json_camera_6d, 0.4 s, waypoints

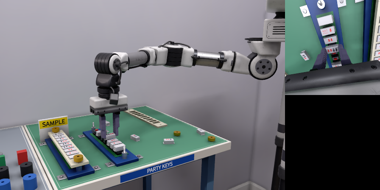R -106 122 866, 0 97 23, -86 11 -50, 32. Base. Camera 1186, -1 -98 -22
{"arm": {"position": [-0.106, 0.122, 0.866], "rotation": [0.511, 0.197, -0.837, -0.860, 0.113, -0.498], "gripper": 0.032}, "base": [0.000, 0.000, 0.000]}

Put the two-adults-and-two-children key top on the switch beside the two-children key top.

{"arm": {"position": [-0.107, 0.129, 0.868], "rotation": [0.512, 0.196, -0.836, -0.859, 0.114, -0.499], "gripper": 0.025}, "base": [0.000, 0.000, 0.000]}
